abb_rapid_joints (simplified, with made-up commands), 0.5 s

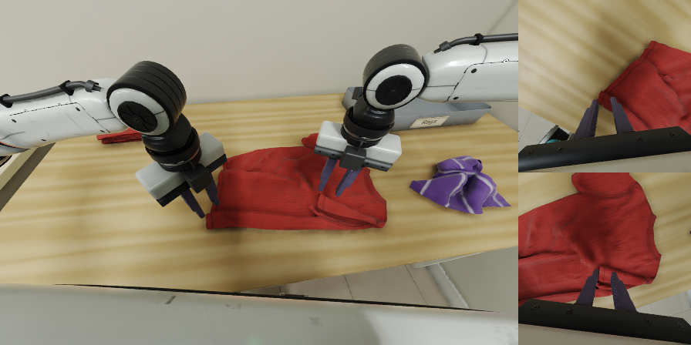R joints 112 41 -110 118 103 -80 92, 385 -159 72, 0 -2 -100, -33 -95 2, 30. L joints 83 40 -76 130 92 -101 -41, 320 132 72, 0 0 -100, 76 -65 0, 30. Torso joints 276. Base. Head 3 53. Camera 144 4 437, 60 3 -80, 5 -100 0
T_ROB_R: MoveAbsJ [112.0,40.8,-109.5,117.9,102.5,-79.6,92.1], v10, fine, tool0;
T_ROB_R: g_MoveTo 30.0;
T_ROB_L: MoveAbsJ [82.6,40.4,-75.8,130.2,91.9,-100.6,-41.0], v10, fine, tool0;
T_ROB_L: g_MoveTo 30.0;
Set_torso [276.3];
Set_base [0.0,0.0,0.0];
Set_head [3.0,52.7];

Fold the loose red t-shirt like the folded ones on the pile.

T_ROB_R: MoveAbsJ [111.1,39.9,-110.0,117.9,101.9,-79.4,92.8], v20, fine, tool0;
T_ROB_L: MoveAbsJ [81.9,39.9,-76.3,129.8,90.7,-100.2,-20.8], v20, fine, tool0;
Set_base [0.0,-0.1,0.0];
Set_head [3.0,52.6];
